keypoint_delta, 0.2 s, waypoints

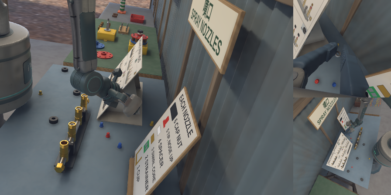R 38 490 831, 64 53 55, 71 -13 -70, 14. Base. Camera 1460, 8 48 87, 99 -16 0

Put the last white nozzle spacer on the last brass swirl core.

R456469461503500498496501505 B500500500
